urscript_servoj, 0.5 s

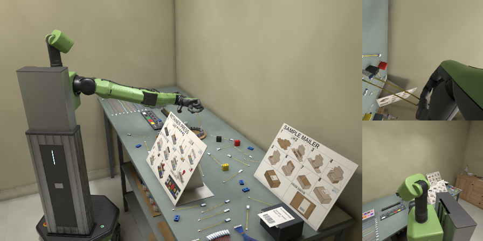R joints -14 78 68 -106 36, 160 -782 160, -95 -25 -19, 20 -95 24, 0, tips 17 39 106, 19 51 108, 6 44 71, -10 40 63. Torso joints 605. Base. Camera -1656 -829 913, 91 7 -41, 8 -100 -1
servoj([-0.2478, 1.3673, 1.1939, -1.8583, 0.6294])
rq_move(255)
set_thumb([0.017, 0.039, 0.106])
set_index([0.019, 0.051, 0.108])
set_middle([0.006, 0.044, 0.071])
set_ring([-0.010, 0.040, 0.063])
set_torso([0.605])
set_base([0.000, 0.000, 0.0000])

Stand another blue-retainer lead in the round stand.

servoj([-0.2736, 1.3649, 1.1942, -1.8333, 0.6585])
rq_move(254)
set_thumb([0.017, 0.040, 0.106])
set_index([0.019, 0.050, 0.107])
set_base([0.000, 0.000, -0.0001])
